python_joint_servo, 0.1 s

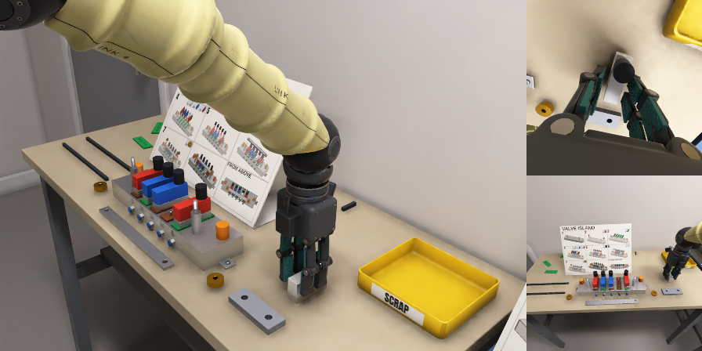R joints 135 43 17 99 -57 -52 15, 741 -438 44, 0 1 -100, 15 -99 -1, 35. Torso joints 605. Camera 322 -997 570, 47 76 -45, 85 -52 0
arm.servo_j([2.360, 0.752, 0.298, 1.731, -0.999, -0.912, 0.266])
arm.gripper.move(0.035)
torso.move(0.605)

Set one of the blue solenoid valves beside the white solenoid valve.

arm.servo_j([2.395, 0.752, 0.294, 1.734, -0.983, -0.939, 0.256])
